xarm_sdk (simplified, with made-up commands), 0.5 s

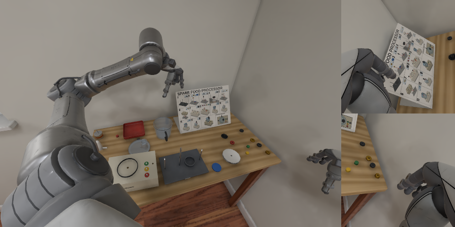R 637 -198 246, 1 -1 -100, 98 20 1, 104, tips 9 -10 133, 25 112 135, 6 113 135, -11 113 131. L 545 394 414, 0 0 -100, -100 0 0, 73, tips 9 10 133, 17 -111 135, 7 -47 81, -11 -44 71. Base. Head 40 38. Camera 113 60 705, 60 50 -62, 64 -77 0
right.set_servo_cartesian([637.1, -198.3, 246.3, 179.6, 0.4, 101.4])
right.set_gripper_position(850)
right.move_thumb(8.7, -10.1, 133.0)
right.move_index(24.9, 112.4, 134.9)
right.move_middle(6.5, 112.8, 135.3)
right.move_ring(-11.4, 113.2, 131.3)
left.set_servo_cartesian([544.8, 393.9, 413.7, -179.9, -0.2, -90.0])
left.set_gripper_position(596)
left.move_thumb(8.7, 10.1, 133.0)
left.move_index(16.8, -110.7, 134.8)
left.move_middle(6.6, -47.0, 80.5)
left.move_ring(-10.7, -43.6, 71.3)
base.move(0.0, 0.0, 0.0)
head.move(39.8, 38.2)

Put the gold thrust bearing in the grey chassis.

right.set_servo_cartesian([642.6, -201.4, 242.3, 179.8, 0.2, 101.3])
right.move_thumb(8.8, -9.9, 133.1)
right.move_index(24.9, 112.2, 134.9)
right.move_middle(6.5, 112.7, 135.4)
right.move_ring(-11.4, 113.0, 131.4)
left.set_servo_cartesian([551.2, 390.5, 412.1, -180.1, 0.0, -90.0])
left.move_thumb(8.8, 9.9, 133.1)
left.move_index(16.7, -112.5, 134.8)
left.move_middle(6.4, -46.6, 79.9)
left.move_ring(-10.4, -43.5, 72.0)
base.move(98.0, -39.0, 7.3)
